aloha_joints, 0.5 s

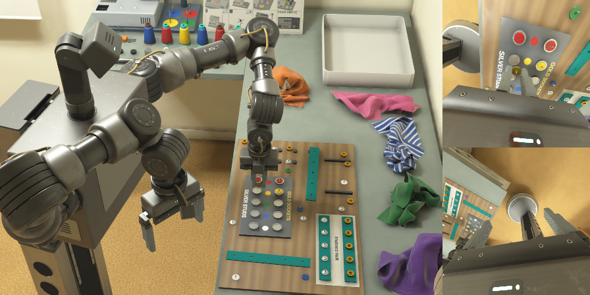R joints 153 31 -112 123 -72 51 -150, 372 -211 456, 0 0 -100, -50 -86 0, 110. L joints 94 56 -117 129 -70 -13 84, 375 350 70, 0 0 -100, 97 24 0, 19. Torso joints 752. Base. Camera 790 -994 1452, -28 70 -66, 94 35 -3
[1.637, 0.970, -2.041, 2.249, -1.215, -0.227, 1.472, 0.17, 2.671, 0.545, -1.949, 2.146, -1.253, 0.895, -2.618, 1.00, 0.752, 0.000, 0.000, 0.000]

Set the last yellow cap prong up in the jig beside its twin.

[1.631, 0.998, -2.057, 2.262, -1.207, -0.244, 1.454, 0.15, 2.671, 0.545, -1.949, 2.146, -1.253, 0.895, -2.618, 1.00, 0.752, 0.000, 0.000, 0.000]
